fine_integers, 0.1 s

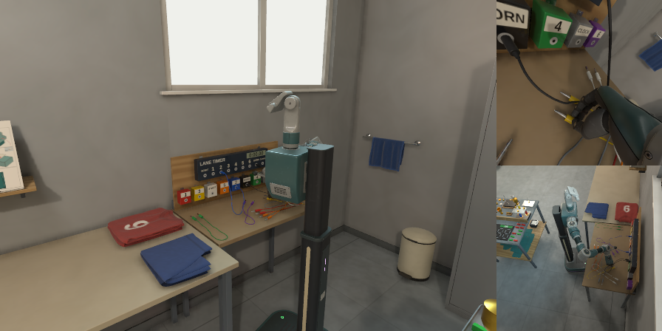R 437 -428 829, 7 2 -100, 23 -97 0, 1, tips 16 38 123, 24 54 125, 6 54 125, -10 41 66, -21 39 59. Base. Camera -601 1145 1556, 59 -76 -26, -79 -61 0
43668,-42802,82901,-31052,-3593,-1158,87,1561,3835,12331,2356,5408,12466,634,5435,12461,-1010,4051,6565,-2125,3885,5931,0,0,0

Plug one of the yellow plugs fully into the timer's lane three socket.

43732,-42753,82724,-31067,-3598,-1158,0,1513,4006,12294,2352,5384,12458,633,5413,12454,-1015,4060,6557,-2084,3874,5980,15,-4,1
